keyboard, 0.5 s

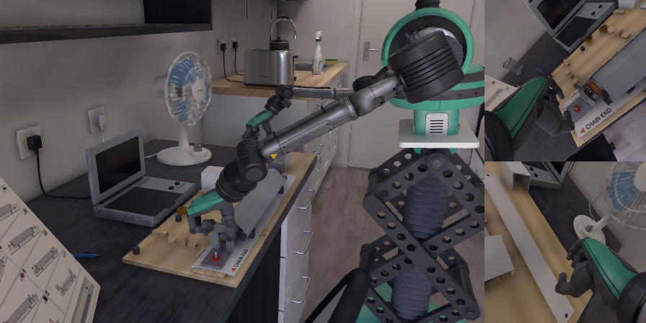R 57 452 1475, 2 100 -5, -98 1 -18, 18, tips 17 24 106, 17 70 107, 6 44 74, -10 40 66, -22 39 59. L -60 439 766, 4 100 1, 87 -3 -49, 16, tips 17 -25 107, 17 -69 108, 6 -43 74, -10 -40 66, -22 -39 60. Base. Camera 511, 0 33 94, 100 0 0

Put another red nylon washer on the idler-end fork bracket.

R> a28 f28 w53 i2 q8
